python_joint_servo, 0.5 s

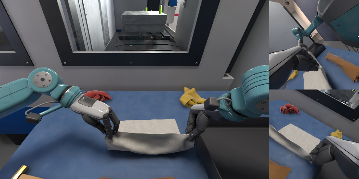R joints 95 60 -71 133 79 -83 79, 431 -171 132, -28 26 -93, 96 0 -29, 0, tips 16 41 125, 22 49 125, 4 44 124. L joints 85 48 -68 108 125 -63 -49, 431 75 142, -13 -33 -94, 16 92 -35, 0, tips 12 -45 125, 21 -50 126, 4 -51 125. Torso joints 199. Base. Head 0 36. Camera 203 0 468, 81 0 -58, 0 -100 0
right.servo_j([1.654, 1.043, -1.237, 2.318, 1.374, -1.457, 1.382])
right.gripper.move(0.000)
right.move_thumb(0.016, 0.041, 0.125)
right.move_index(0.022, 0.049, 0.125)
right.move_middle(0.004, 0.044, 0.124)
left.servo_j([1.484, 0.837, -1.191, 1.887, 2.178, -1.096, -0.856])
left.gripper.move(0.000)
left.move_thumb(0.012, -0.045, 0.125)
left.move_index(0.021, -0.050, 0.126)
left.move_middle(0.004, -0.051, 0.125)
torso.move(0.199)
base.move(0.000, 0.000, 0.000)
head.move(-0.001, 0.621)

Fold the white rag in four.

right.servo_j([1.640, 1.051, -1.242, 2.334, 1.371, -1.453, 1.394])
right.move_thumb(0.019, 0.071, 0.110)
right.move_index(0.018, 0.028, 0.115)
right.move_middle(0.005, 0.036, 0.119)
left.servo_j([1.464, 0.843, -1.194, 1.902, 2.180, -1.094, -0.862])
left.move_thumb(0.019, -0.078, 0.109)
left.move_index(0.018, -0.029, 0.115)
left.move_middle(0.005, -0.041, 0.120)
